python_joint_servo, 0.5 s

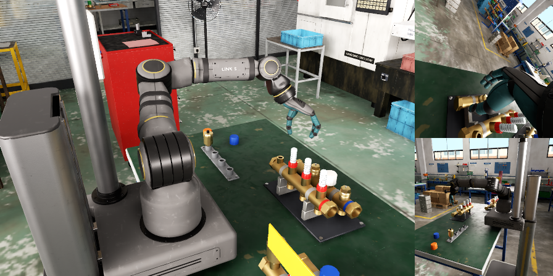R joints -88 69 -91 101 48 56 36, 501 144 164, -1 -1 -100, 75 -66 0, 50, tips 12 8 105, 20 71 106, 5 70 105. Torso joints 591. Base. Camera -75 -594 620, 32 83 -46, 93 -37 -4
arm.servo_j([-1.528, 1.205, -1.584, 1.756, 0.839, 0.971, 0.627])
arm.gripper.move(0.050)
arm.move_thumb(0.012, 0.008, 0.105)
arm.move_index(0.020, 0.071, 0.106)
arm.move_middle(0.005, 0.070, 0.105)
torso.move(0.591)
base.move(0.000, 0.000, 0.000)

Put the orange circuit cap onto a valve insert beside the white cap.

arm.servo_j([-1.656, 1.018, -1.377, 1.651, 0.930, 0.723, 0.142])
arm.gripper.move(0.049)
arm.move_thumb(0.013, 0.008, 0.104)
arm.move_index(0.020, 0.071, 0.105)
arm.move_middle(0.005, 0.071, 0.105)
